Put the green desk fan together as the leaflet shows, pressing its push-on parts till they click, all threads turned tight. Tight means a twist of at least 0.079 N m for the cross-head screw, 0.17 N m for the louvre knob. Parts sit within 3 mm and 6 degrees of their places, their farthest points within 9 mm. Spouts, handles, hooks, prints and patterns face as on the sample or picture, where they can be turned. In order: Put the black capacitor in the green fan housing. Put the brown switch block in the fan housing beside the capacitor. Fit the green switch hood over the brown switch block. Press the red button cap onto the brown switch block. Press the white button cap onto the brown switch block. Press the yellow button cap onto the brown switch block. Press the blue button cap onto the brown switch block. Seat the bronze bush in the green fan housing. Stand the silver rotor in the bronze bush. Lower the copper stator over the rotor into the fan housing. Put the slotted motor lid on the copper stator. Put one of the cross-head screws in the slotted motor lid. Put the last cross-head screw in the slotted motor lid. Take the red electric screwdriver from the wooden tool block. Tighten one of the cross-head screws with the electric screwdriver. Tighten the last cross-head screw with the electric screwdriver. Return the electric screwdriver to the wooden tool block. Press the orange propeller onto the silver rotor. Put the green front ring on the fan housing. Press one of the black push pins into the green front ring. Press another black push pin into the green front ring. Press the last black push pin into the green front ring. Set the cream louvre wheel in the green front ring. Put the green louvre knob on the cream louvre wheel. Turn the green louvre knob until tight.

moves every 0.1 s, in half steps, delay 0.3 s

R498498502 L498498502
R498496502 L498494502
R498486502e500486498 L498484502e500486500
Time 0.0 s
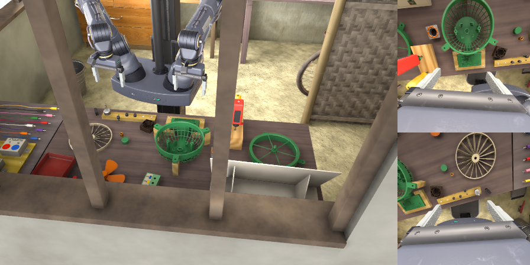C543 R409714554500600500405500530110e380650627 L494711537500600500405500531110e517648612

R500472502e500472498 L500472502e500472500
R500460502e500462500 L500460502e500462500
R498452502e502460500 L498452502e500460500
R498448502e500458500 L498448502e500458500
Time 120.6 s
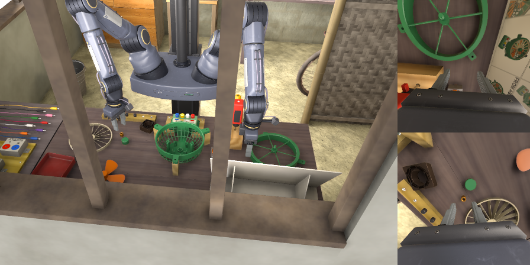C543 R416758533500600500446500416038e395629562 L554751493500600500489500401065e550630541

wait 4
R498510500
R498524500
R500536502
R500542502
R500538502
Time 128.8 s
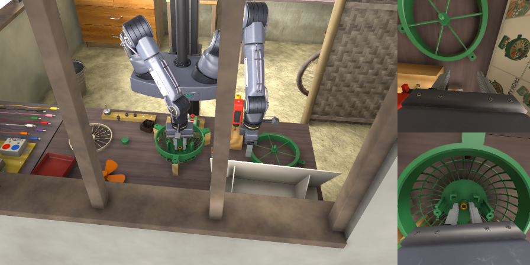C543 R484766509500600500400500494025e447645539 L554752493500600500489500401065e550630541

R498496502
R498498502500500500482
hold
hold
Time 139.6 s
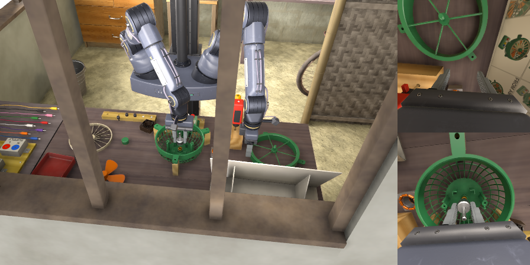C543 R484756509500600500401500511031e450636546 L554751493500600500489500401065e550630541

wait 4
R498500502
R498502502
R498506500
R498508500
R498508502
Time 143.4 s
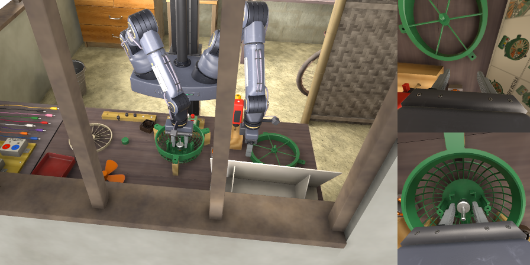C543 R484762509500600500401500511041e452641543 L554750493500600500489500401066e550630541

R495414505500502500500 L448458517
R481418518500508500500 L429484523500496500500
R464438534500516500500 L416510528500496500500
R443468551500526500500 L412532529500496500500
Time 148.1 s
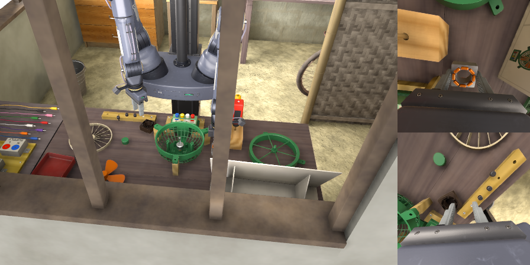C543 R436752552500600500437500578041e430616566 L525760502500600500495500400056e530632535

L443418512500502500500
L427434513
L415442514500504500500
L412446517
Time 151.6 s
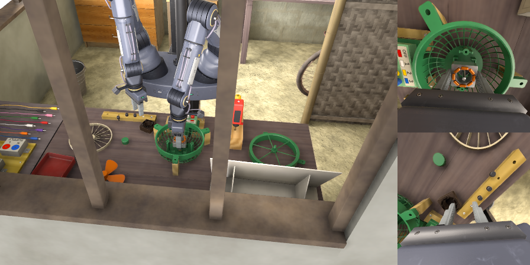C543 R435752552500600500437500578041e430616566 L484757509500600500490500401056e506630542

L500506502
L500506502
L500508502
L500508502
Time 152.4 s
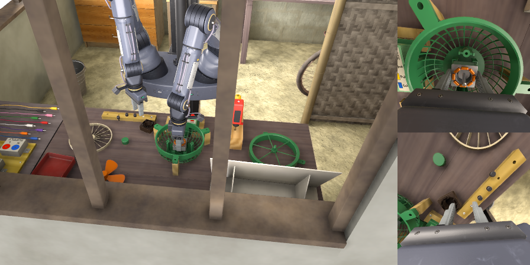C543 R435752552500600500437500578041e430616566 L484762509500600500490500401056e504634540

L500506502
L500506502
L500506502
hold
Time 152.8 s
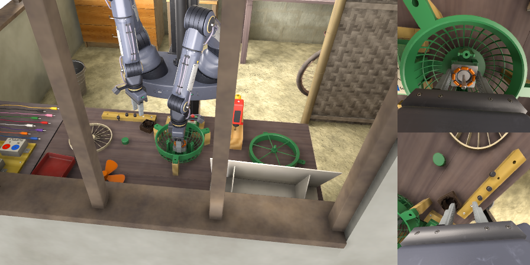C543 R435752552500600500437500578041e430616566 L484764509500600500490500401056e503635539

L500496502500500500500
hold
hold
hold
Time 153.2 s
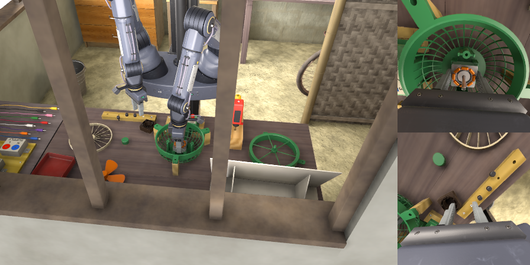C543 R435752552500600500437500578041e430616566 L484764509500600500490500401056e503635538

hold
hold
L500500500500500500510
L500500500500500500508
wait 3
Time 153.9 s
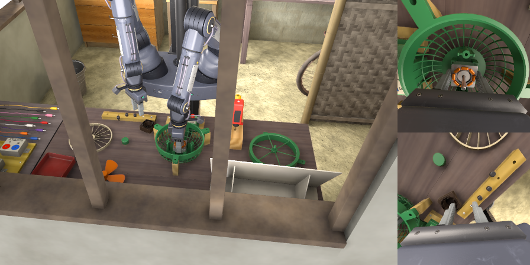C543 R435752552500600500437500578041e430616566 L484764509500600500490500401056e503635539

hold
L501496504
L501490504
L502482502
L502474502
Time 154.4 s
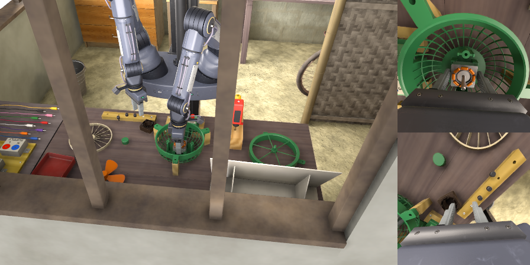C543 R435752552500600500437500578041e430616566 L484764509500600500490500401064e503636538

L500462502
L500444502
L500426500500502500480
L500408500
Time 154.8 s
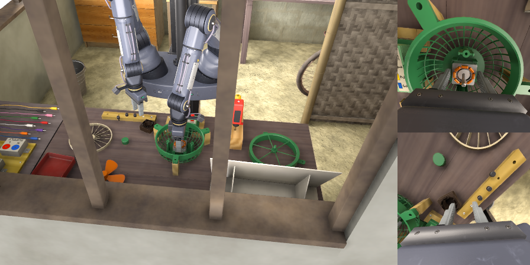C543 R435752552500600500437500578041e430616566 L484761509500600500490500401064e504633540

L503404493500504500500
L504426483500512498500
L506454468499520496500
L507482454499528494500
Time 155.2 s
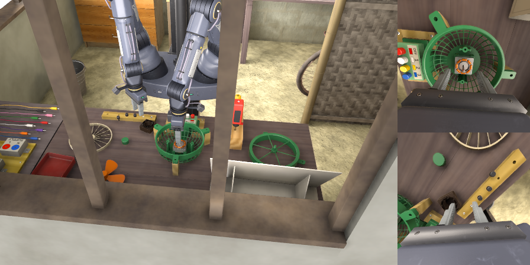C543 R435752552500600500437500578041e430616566 L484745509500600500489500401064e510624548

L509504445499532494500
L506514443499534494500
L508516443497536495500
L508514443495536495500
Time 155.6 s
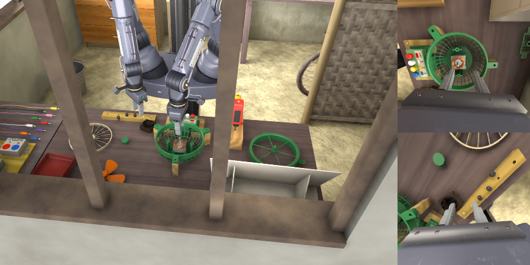C543 R435752552500600500437500578041e430616566 L485734502503600499475500403044e514621550

L508514441495536495500
L508514441497536495500
L508514441497536495500
L506514441495536497500
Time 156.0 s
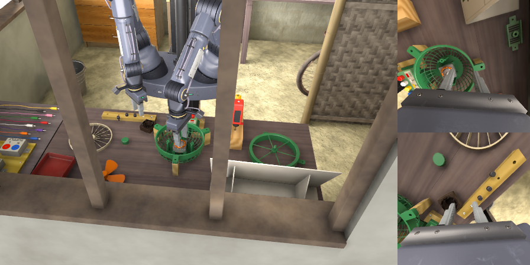C543 R435752552500600500437500578041e430616566 L487738489506600497450500413044e513628543

L508516441493536497500
L508514441493536497500
L508514441493536497500e513538466
L506514441493536497500e514540468
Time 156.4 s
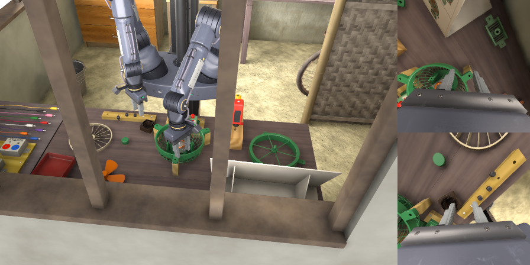C543 R435752552500600500437500578041e430616566 L488742474508599491426500433044e514637534

L506514441493536497500e510540471
L506514441493536497500e510542471
L506514440493536497500
L506514441493536497500
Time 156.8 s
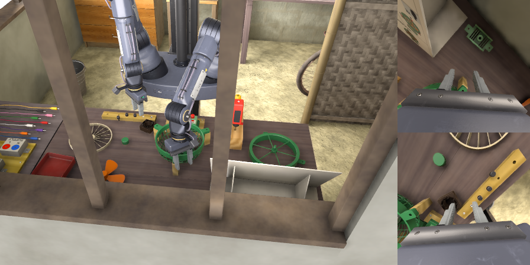C543 R435752552500600500437500578041e430616566 L490745462507599486412500452044e516643529

L506514441494536499500
L506514443494534499500
L505518446492532500500
L503528454494528501500
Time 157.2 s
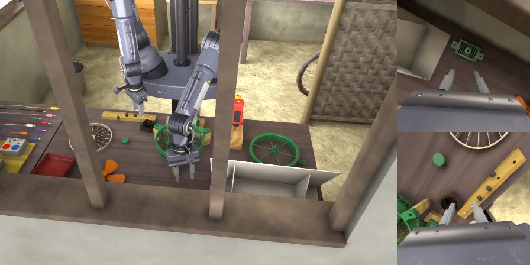C543 R435752552500600500437500578041e430616566 L491748449505598480402500478044e518652523

L502534469496520501500
L501532485496510501500
L499526496498504500500
L500514502
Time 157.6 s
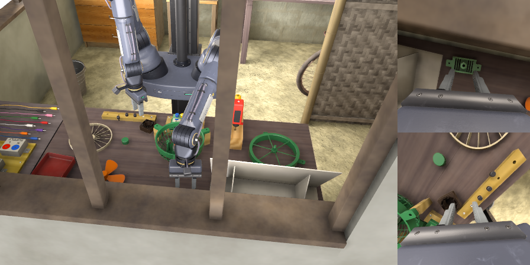C543 R435752552500600500437500578041e430616566 L492753437499597475400500502044e520664518

hold
hold
hold
L500510502
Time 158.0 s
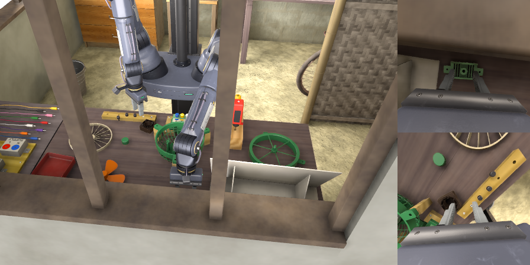C543 R435752552500600500437500578041e430616566 L492759435498597475400500507044e520669516

L498522502
L499536504
L501542504
L500538502
L500526502
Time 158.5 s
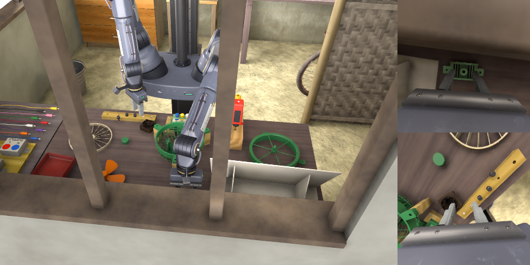C543 R435752552500600500437500578041e430616566 L492761435498597475400500507044e520671516

L500512502
hold
L500498502
L500498502498500500470
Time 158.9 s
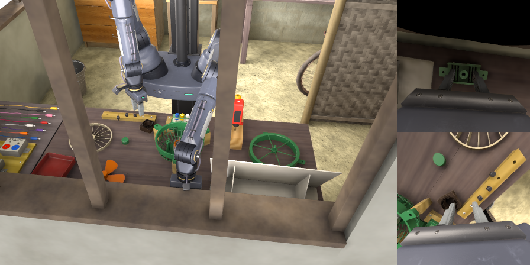C543 R435752552500600500437500578041e430616566 L492769435498597475400500507044e519676515

hold
hold
hold
hold
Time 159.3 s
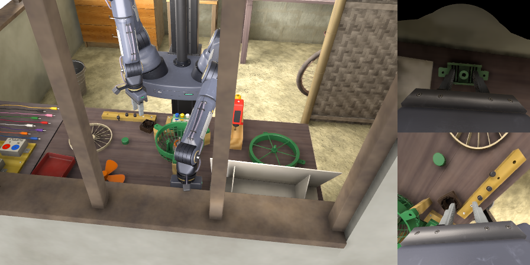C543 R435752552500600500437500578041e430616566 L492770435498597474400500507044e519677515

hold
hold
hold
L500498502500500500492
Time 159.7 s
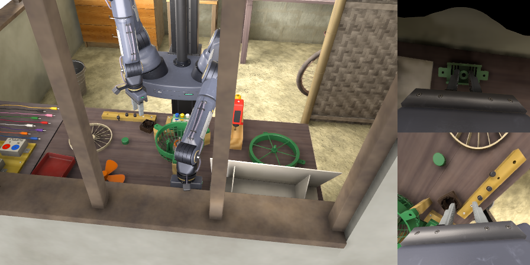C543 R435752552500600500437500578041e430616566 L492770435498596474400500507021e519676515

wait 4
L500490502
L501480504
L499460504
L498442509
L493420524
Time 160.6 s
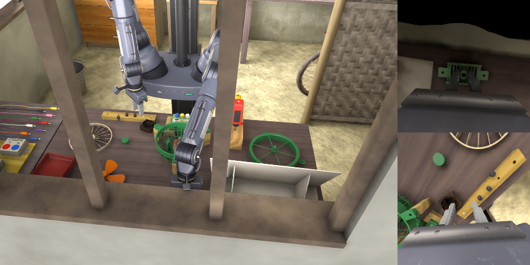C543 R435752552500600500437500578041e430616566 L492769435498596474400500507021e519676515

L487410544
L477418566502502500500
L471434584
L467458595
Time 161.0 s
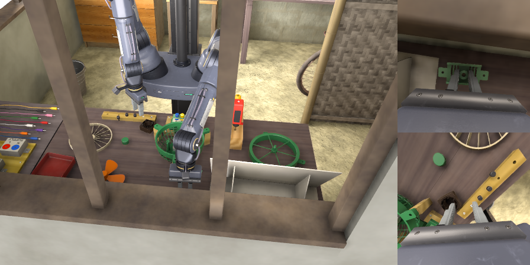C543 R435752552500600500437500578041e430616566 L491755438498596473400500507021e520665517

L465472604500502500500e492428547
L462484608e487438546
L462492608e479448545
L464496608502502500500e473454545
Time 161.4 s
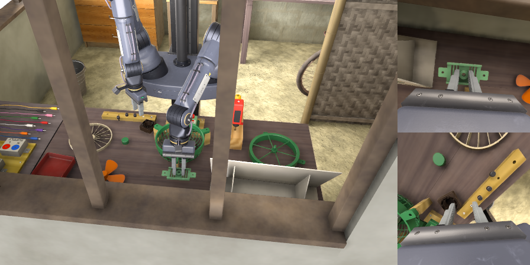C543 R435752552500600500437500578041e430616566 L484743457498597474400500508021e520645526

L464498608e469458545
L466498599500502500500e468466544
L470498588500502500500e472474541
L479498564
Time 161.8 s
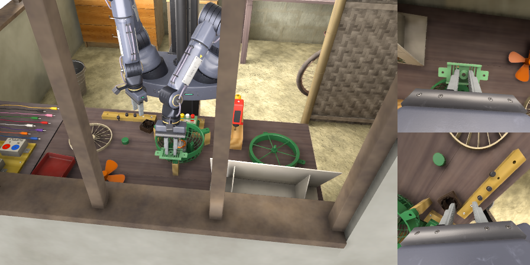C543 R435752552500600500437500578041e430616566 L476741480497597474400500509021e516632537

L486498542
L494500522
hold
hold
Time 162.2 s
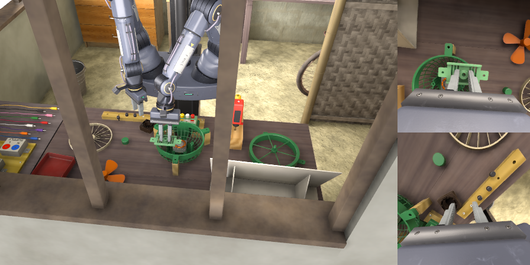C543 R435752552500600500437500578041e430616566 L470741496497596474401500511021e510625546

B499501500
B493507500
B483518500
B475527500
B473529501
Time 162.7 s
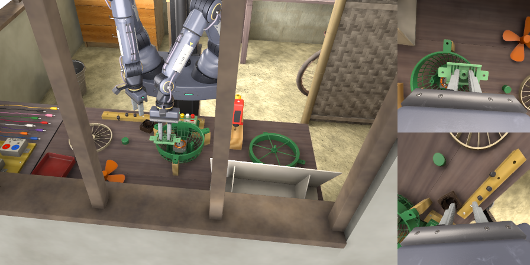C543 R435752552500600500437500578041e430616566 L470741498497597474401500510021e509625547

B478524501
B488513500
hold
hold
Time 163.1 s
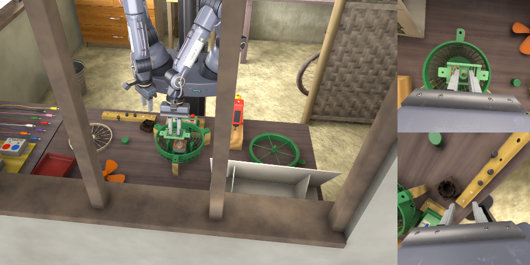C543 R447751561500600500437500577041e441616574 L481741506497596474401500510021e520625556

hold
hold
hold
hold
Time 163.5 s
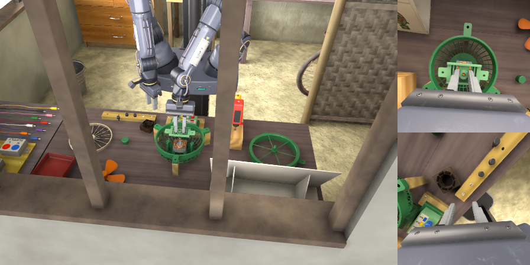C543 R450752563500600500437500578041e445616577 L484741508497597474401500510021e523625558

hold
R498510498500496500485 L500508502
R495522495500492500500 L501518504
R495530495500492500500 L501522504
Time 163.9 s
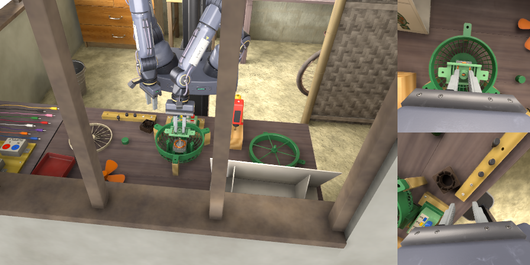C543 R450752563500600500437500578041e445616577 L484741508497597474401500510021e524625558

R496528499 L500520502
R498516500 L500512502
hold
hold
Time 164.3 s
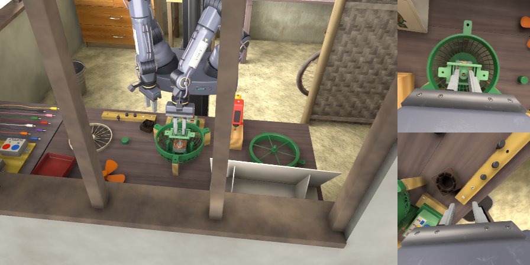C543 R449756562500600500434500575036e445620571 L484745509497597474401500510021e522626557

hold
hold
hold
hold
hold
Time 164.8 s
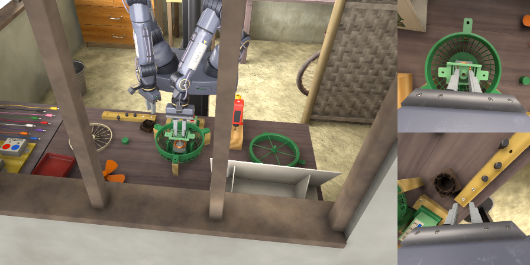C543 R449758562500600500433500575026e446621569 L484746509497597474401500510021e521627557

hold
L500500502
L500504502
L500508502
L502510502500500498500
L502510502
L500510502
L500510502
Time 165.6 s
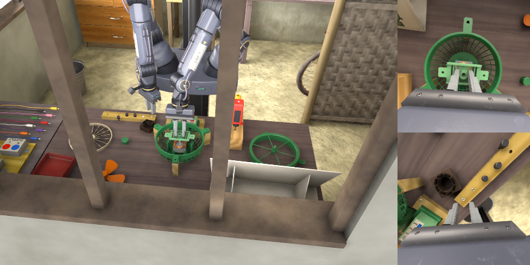C543 R449758562500600500433500575026e446621569 L484747509497597474401500510021e520628556

L500510502
L500510502
L500510502
L502510502
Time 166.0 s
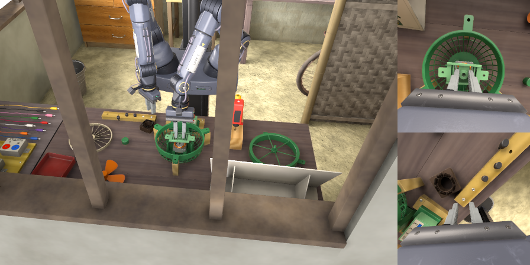C543 R449758562500600500433500575026e446621569 L484750509498597474401501510021e518629556

L502510502
L500510502
L500510502
L500510502
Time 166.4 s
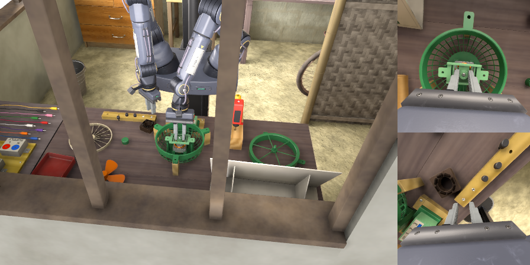C543 R449758562500600500433500575026e446621569 L484753509498597474401501510021e516631555

L500508502
L500508502
L502498502
hold
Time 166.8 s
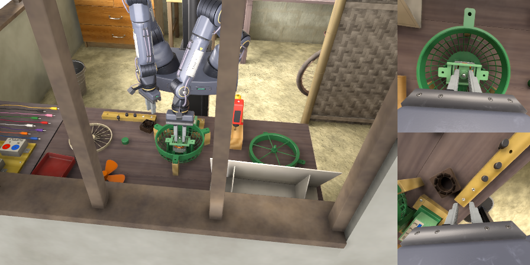C543 R449758562500600500433500575026e446621569 L484755509498597474401501510021e515632554

L500498502
hold
hold
hold
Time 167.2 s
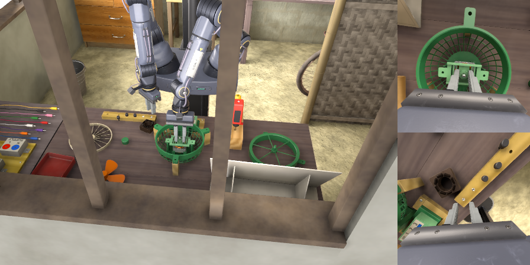C543 R449758562500600500433500575026e446621569 L484755509498597474401501510021e515632554

hold
L500500500
hold
hold
hold
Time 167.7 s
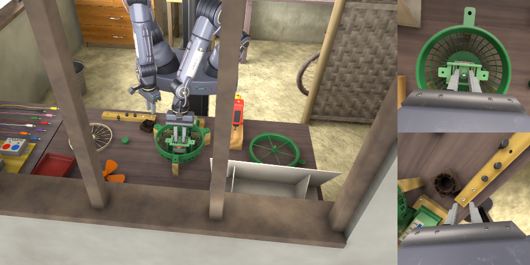C543 R449758562500600500433500575026e446621569 L484755509498597474401501510021e515632554

hold
hold
L501500504
hold
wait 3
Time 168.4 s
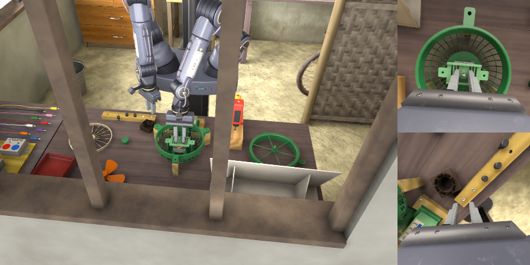C543 R449758562500600500433500575026e446621569 L484755509498597474401501511021e514632554

hold
L502502502
L502506502
L500506502
L500508502
L500510502
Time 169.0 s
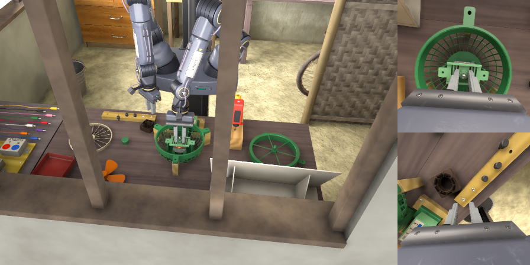C543 R449758562500600500433500575026e446621569 L484756509498597474401501510021e514633554

L500500502500500500500
hold
hold
hold
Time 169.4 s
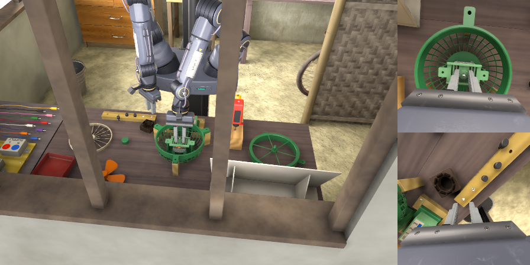C543 R449758562500600500433500575026e446621568 L484756509498596474401500510021e514633554

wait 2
R500500502 L502500502502500500500
R498508500
R498516498
R498526498
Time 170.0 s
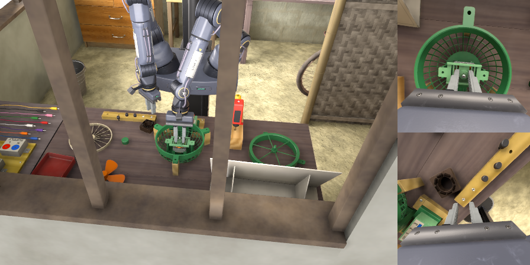C543 R449758562500600500433500575026e446621569 L484756509498596474401500510021e514633554

R500534500
R500532502
R500522502
R500510502
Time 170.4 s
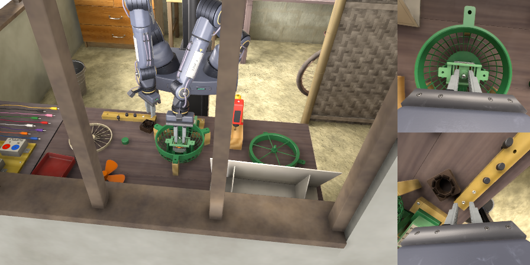C543 R448763561500600500433500575026e447625565 L484756509498597475401500510021e515633554

hold
hold
hold
hold
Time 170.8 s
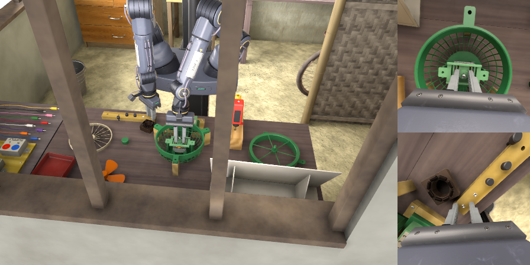C543 R448767561500600500433500575026e449630559 L484756509498597474401500510021e515633554

hold
R502498500
hold
R502500502
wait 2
R500498502500500500474 L500500502500500500510
hold
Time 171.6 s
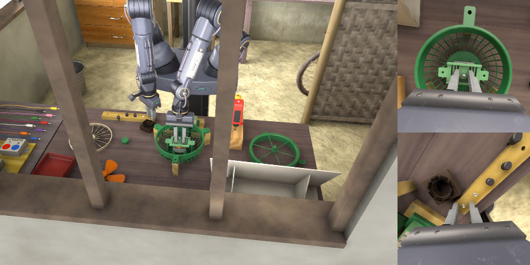C543 R448767561500600500433500575026e449630559 L484756509498597474401500510021e515633554

hold
hold
hold
hold
hold
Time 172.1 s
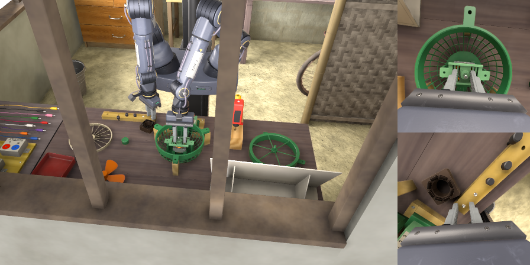C543 R448767561500600500433500575024e449630559 L484756509498597475401500510031e515633554

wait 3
L500490502
R500498502 L500480502
R500490502 L500466502
R500478502 L502454502
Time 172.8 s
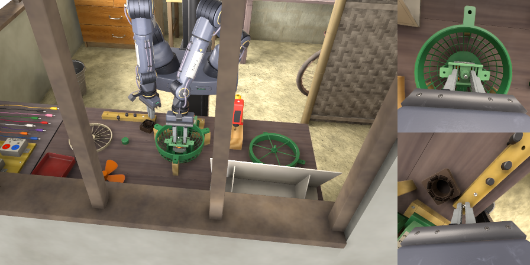C543 R448767561500600500433500575007e449630559 L484756509498597475401501510031e515633554

R502462502 L502438502
R504450501500498500500 L505426503500500500533
R510452492500496500500 L518416506
R520456479500492500500 L537412511
